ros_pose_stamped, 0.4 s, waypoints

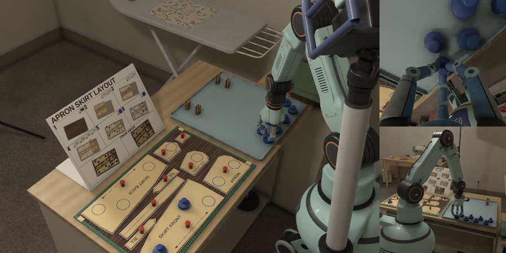R 302 -202 37, 0 0 -100, -98 -17 0, 15, tips 0 -15 147, 14 8 147, -13 8 148. Base. Camera -141 919 1126, 45 -60 -67, -80 -60 0
pose: {position: {x: 0.3024, y: -0.2023, z: 0.0371}, orientation: {x: -0.766, y: 0.643, z: 0.003, w: 0.000}}
gripper: {position: 0.0146}
thumb: {thumb_x: 0.0000, thumb_y: -0.0150, thumb_z: 0.1473}
index: {index_x: 0.0135, index_y: 0.0076, index_z: 0.1473}
middle: {middle_x: -0.0133, middle_y: 0.0078, middle_z: 0.1477}
base: {forward: 0.0000, left: 0.0000, turn_left: 0.000}

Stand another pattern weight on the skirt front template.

pose: {position: {x: 0.3028, y: -0.2026, z: 0.0447}, orientation: {x: -0.766, y: 0.643, z: 0.003, w: 0.000}}
gripper: {position: 0.0006}
thumb: {thumb_x: 0.0000, thumb_y: -0.0032, thumb_z: 0.1407}
index: {index_x: -0.0020, index_y: -0.0010, index_z: 0.1379}
middle: {middle_x: 0.0042, middle_y: -0.0027, middle_z: 0.1373}
base: {forward: 0.0000, left: 0.0002, turn_left: 0.000}
